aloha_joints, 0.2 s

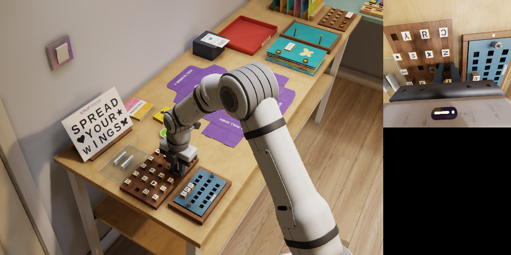R joints 23 41 101 0 38 66, 563 -217 33, 0 0 -100, -100 1 0, 15. Torso joints 478. Base. Camera 99 466 993, 38 -63 -68, -84 -54 2
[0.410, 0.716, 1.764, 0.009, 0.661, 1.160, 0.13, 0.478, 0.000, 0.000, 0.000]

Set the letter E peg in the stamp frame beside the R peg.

[0.409, 0.684, 1.763, 0.008, 0.694, 1.161, 0.00, 0.478, 0.000, 0.000, 0.000]
